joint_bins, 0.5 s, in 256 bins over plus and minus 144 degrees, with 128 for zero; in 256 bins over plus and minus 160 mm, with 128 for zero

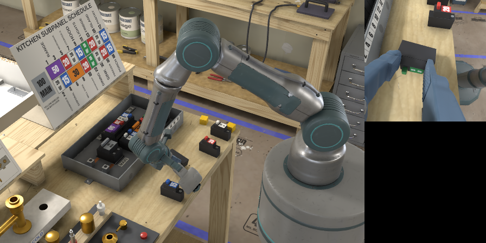R joints -25 51 111 -48 51 -9, 473 47 925, -3 -65 -76, -97 19 -12, 45. Torso joints 312. Base. Camera -151 1102 2065, 39 -68 -62, -87 -49 0

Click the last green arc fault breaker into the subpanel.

136 119 141 108 104 135 114 128 128 128 128
